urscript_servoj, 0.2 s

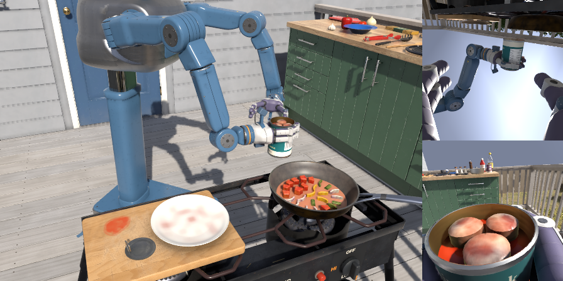R joints 105 21 84 115 -77 -75, 701 -212 927, 75 66 0, 66 -75 0, 22, tips 0 -32 143, 12 7 143, -12 7 143. L joints 93 2 75 95 -89 107, 564 5 861, 11 -99 1, 99 11 0, 112, tips 0 65 145, 12 -64 147, -12 -64 146. Torso joints 713. Camera 847 -1213 1394, -35 82 -46, 92 39 0
servoj([1.8306, 0.3733, 1.4613, 2.0141, -1.3472, -1.3132]) # right
rq_move(211) # right
set_thumb([0.000, -0.032, 0.143]) # right
set_index([0.012, 0.007, 0.143]) # right
set_middle([-0.012, 0.007, 0.143]) # right
servoj([1.6197, 0.0285, 1.3044, 1.6561, -1.5596, 1.8638]) # left
rq_move(28) # left
set_thumb([0.000, 0.065, 0.145]) # left
set_index([0.012, -0.064, 0.147]) # left
set_middle([-0.012, -0.064, 0.146]) # left
set_torso([0.713])

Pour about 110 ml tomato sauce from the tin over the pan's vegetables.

servoj([1.8289, 0.4092, 1.4114, 2.0459, -1.2851, -1.2824]) # right
rq_move(242) # right
set_thumb([0.000, -0.004, 0.134]) # right
set_index([0.012, -0.014, 0.134]) # right
set_middle([-0.012, -0.014, 0.134]) # right
servoj([1.6205, 0.0281, 1.3063, 1.6561, -1.5605, 1.8618]) # left
set_thumb([0.000, 0.066, 0.146]) # left
